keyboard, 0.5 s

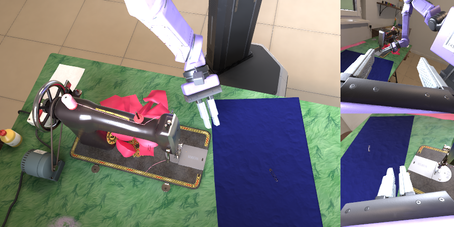R 49 759 318, 26 55 -79, -94 -1 -33, 14. L 509 510 450, -99 7 -11, -12 -2 99, 94. Camera 839, -8 91 42, 100 9 0

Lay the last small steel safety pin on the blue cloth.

R> a117 w27 k3 e15 l1
